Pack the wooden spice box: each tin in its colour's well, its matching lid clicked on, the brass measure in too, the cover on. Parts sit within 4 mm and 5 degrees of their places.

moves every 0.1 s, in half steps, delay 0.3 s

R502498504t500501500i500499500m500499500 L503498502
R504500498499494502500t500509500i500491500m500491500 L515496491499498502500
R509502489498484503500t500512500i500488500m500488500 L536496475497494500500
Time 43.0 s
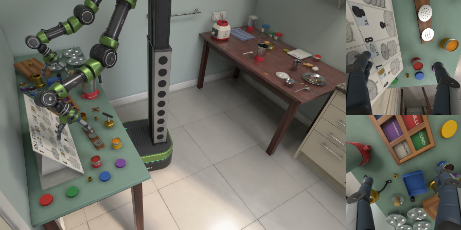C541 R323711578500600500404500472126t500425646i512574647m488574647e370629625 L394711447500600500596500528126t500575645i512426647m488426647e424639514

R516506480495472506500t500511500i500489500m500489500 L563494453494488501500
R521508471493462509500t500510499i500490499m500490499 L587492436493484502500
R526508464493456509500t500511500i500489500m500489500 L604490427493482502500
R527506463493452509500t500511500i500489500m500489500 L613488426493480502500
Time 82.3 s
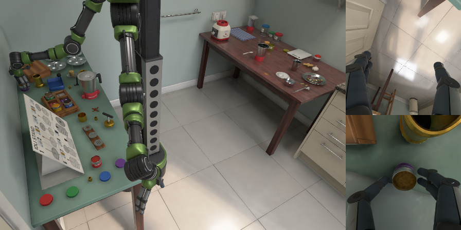C541 R255743587499600500581501442058t500462645i512537646m488537646e350671603 L493722374502599486556511582126t500575645i512426647m488426647e465651451

Rt500505499i500496499m500496499
Rt500512497i500492498m500491498
Rt500520494i500485496m500485496
R508486499500498500500t500520494i500485496m500484496
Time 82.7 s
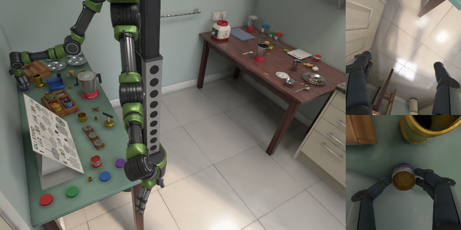C541 R254743587499600500581501442044t500469645i512530647m488530647e350671603 L493722374502599486556511582126t500575645i512426647m488426647e465651451

R522466495500494500500t500520494i500482496m500482496
R551448484500490500500
R584440475498484499500
R611440463498480499500t500520494
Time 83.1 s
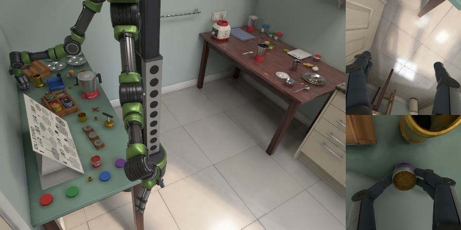C541 R255743587499600500582501442041t500471644i512530646m488530646e350671603 L492721374502599486557511582126t500575645i512426647m488426647e465651451

R626444460498476499500
R632448456500476500500
R632450456500474500500
R632452456501474498500
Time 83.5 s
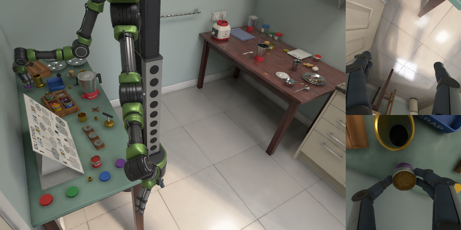C541 R268734582499600500586501450041t500471644i512529647m488530646e361677605 L493722374502599486556511582126t500575645i512426647m488426647e465651451

R634454456500474497500
R636460455500474497500
R635464452498474499500
R635470449498472499500
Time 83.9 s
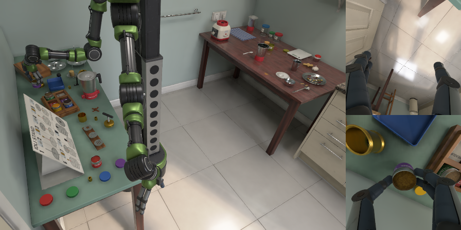C541 R288726575499600500593501462041t500471644i512529647m488530646e379683609 L493722373502599486556511582126t500575645i512426647m488426647e465651451

R635478446500472497500
R634486443500474497500
R633496439500474497500
R619508444498476499500
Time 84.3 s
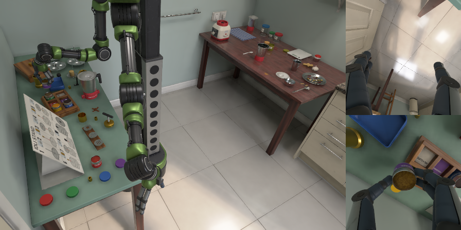C541 R310720567499600500597501476041t500471644i512529647m488530646e392685614 L493722374502599486556511582126t500575645i512426647m488426647e465651451

R599524453498478499500
R568528469498484499500
R536522483
hold
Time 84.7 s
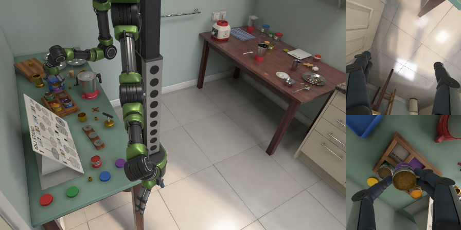C541 R330719557499600500600501490041t500471644i512529647m488530646e399685621 L493722373502599486556511582126t500575645i512426647m488426647e465651451

hold
hold
hold
R502524501498500499500
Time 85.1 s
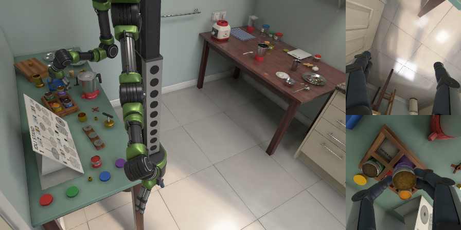C541 R336723554500600500600500496041t500471644i512529647m488530646e401685624 L492721374502599486556511582126t500575645i512426647m488426647e465651451

R502548501500500497500
R502568501498500496500
R502568501
R502560501
R502548501
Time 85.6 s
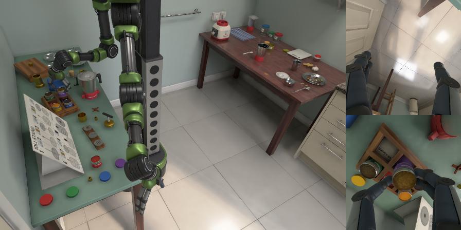C541 R337726553500600500600500496041t500471644i512529647m488530646e401685624 L493722373502599486556511582126t500575645i512426647m488426647e465651451

R500530503
hold
hold
hold
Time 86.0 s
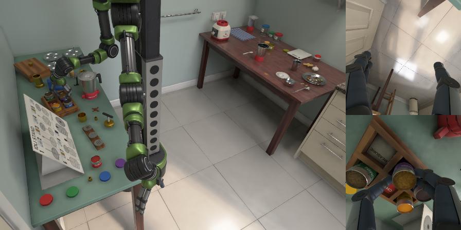C541 R337736553502600499600498496041t500471644i512529647m488530646e401685625 L492721373502599486556511582126t500575645i512426647m488426647e465651451

R500502503t500515497i500487497m500486497
Rt500505499i500495499m500495499
Rt500499500i500501500m500501500
Rt500498500i500502500m500502500
Rt500497500i500503500m500503500
Rt500496500i500504500m500504500
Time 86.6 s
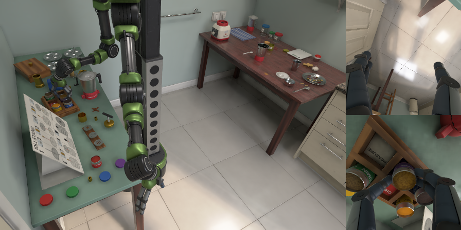C541 R337738553502600499600498496043t500470644i512530647m488530647e402685625 L493722373502599486556511582126t500575645i512426647m488426647e465651451

Rt500493500i500506500m500506500
Rt500495501
Ri500503500m500503500
Rt500499501m500501500
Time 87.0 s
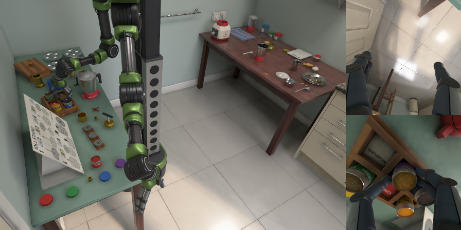C541 R337738553502600499600498496050t500466644i512534647m488534647e402685625 L492722373502599486557511582126t500575645i512426647m488426647e465651451

R500494503t500499500
R500472503500502500500
R500444510500506500500
R497418536500518500500
R495406567502530501500
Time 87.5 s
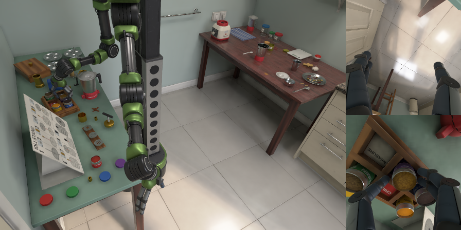C541 R337738553502600499600498496058t500462645i512537647m488537647e402685625 L493722374502599486556511582126t500575645i512426647m488426647e465651451

R491402592502540501500
R492402603502546501500
R491400605502548501500
R492402603502546501500
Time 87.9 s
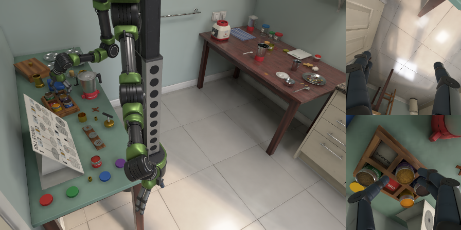C541 R336727557501600499599498488059t500461645i512537647m488537647e402685626 L492722373502599486557511582126t500575645i512426647m488426647e465651451

R492414591502540501500
R493430573503534500500
R494456549503522500500
R497476526
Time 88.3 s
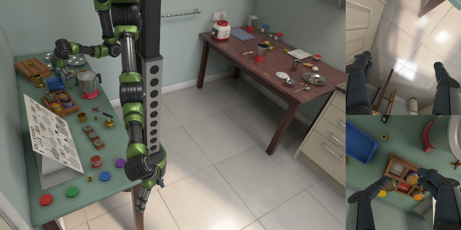C541 R335712573500600499593499464059t500461645i512537647m488537647e406684628 L493721374502599486556511582126t500575645i512426647m488426647e465651451

hold
hold
hold
hold
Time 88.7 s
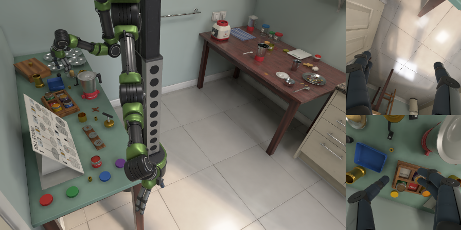C541 R334703582500600499587500451059t500461645i512537647m488537647e406684627 L493721373502599486556511582126t500575645i512426647m488426647e465651451

B500501502
B501504509
B503509519
B505515530
B506520540
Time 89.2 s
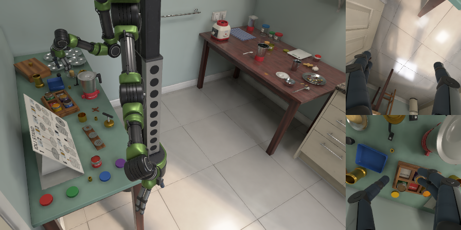C541 R334702582500600500587500450059t500461645i512537647m488537647e406684627 L493721374502599486556511582126t500575645i512426647m488426647e466651451

B507524549
B508528557
B509532565
B509535572
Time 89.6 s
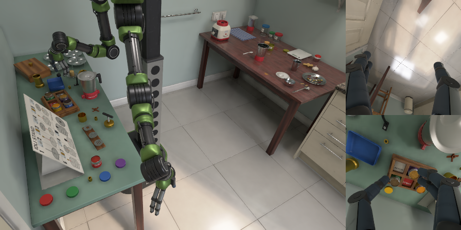C541 R335702569500600500590500457059t500461645i512537647m488537647e404684618 L509721373503599486550511586126t500575645i512426647m488426647e477651448

B510538577
B510540581
B510542584
B510542586
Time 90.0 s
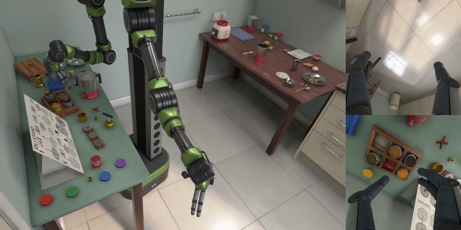C541 R342702537500600500597500474059t500461645i512537647m488537647e401684598 L549721376506599487534511594126t500575645i512426647m488426647e503651443

B511542586
B511541585
B510541582
B510539579
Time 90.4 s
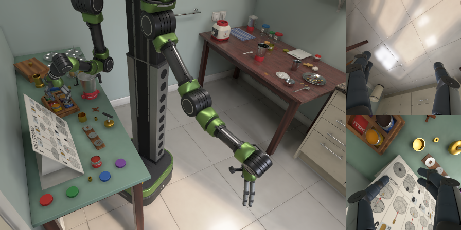C541 R361702498500600500600500497059t500461645i512537647m488537647e403684572 L600722390508599488511511599126t500575645i512426647m488426647e539651445

B509536574
B509533568
R496500505 B508529560
B507525552
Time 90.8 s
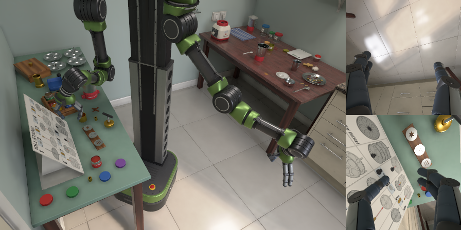C541 R387702465500600500598500521059t500461645i512537647m488537647e412684547 L645722416511599491487511599126t500575645i512426647m488426647e573651456

B506521543
B505516533
B504511523
B502506513
